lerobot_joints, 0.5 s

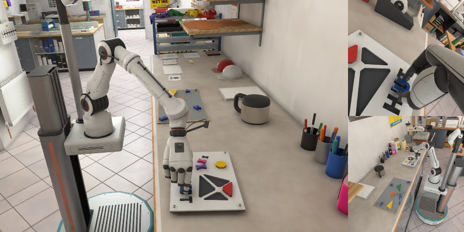R joints 45 29 95 -58 47 71, 472 -541 54, 0 -1 -100, -10 -100 0, 16, tips 21 40 177, 22 90 178, 10 63 89, -15 61 79, -31 60 72. Torso joints 530. Base. Camera 378 -1397 764, 6 90 -43, 100 -9 -4
{"j1.pos": 45.2, "j2.pos": 29.1, "j3.pos": 94.7, "j4.pos": -58.4, "j5.pos": 46.5, "j6.pos": 70.5, "grip.pos": 11, "thumb_x.pos": 21.0, "thumb_y.pos": 39.6, "thumb_z.pos": 176.6, "index_x.pos": 21.5, "index_y.pos": 89.5, "index_z.pos": 178.1, "middle_x.pos": 9.6, "middle_y.pos": 63.5, "middle_z.pos": 89.2, "ring_x.pos": -14.8, "ring_y.pos": 60.7, "ring_z.pos": 79.5, "little_x.pos": -31.3, "little_y.pos": 59.6, "little_z.pos": 72.5, "t1.pos": 530.0, "forward.pos": 0.0, "left.pos": 0.0, "turn_left.pos": 0.0}

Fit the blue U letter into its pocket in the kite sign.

{"j1.pos": 45.1, "j2.pos": 29.8, "j3.pos": 94.7, "j4.pos": -59.0, "j5.pos": 46.2, "j6.pos": 71.8, "grip.pos": 0, "thumb_x.pos": 22.1, "thumb_y.pos": 50.3, "thumb_z.pos": 174.0, "index_x.pos": 23.7, "index_y.pos": 78.8, "index_z.pos": 175.2, "middle_x.pos": 9.6, "middle_y.pos": 63.7, "middle_z.pos": 89.4, "ring_x.pos": -14.7, "ring_y.pos": 60.9, "ring_z.pos": 79.2, "little_x.pos": -30.7, "little_y.pos": 59.5, "little_z.pos": 72.5, "t1.pos": 530.0, "forward.pos": 0.0, "left.pos": 0.0, "turn_left.pos": 0.0}
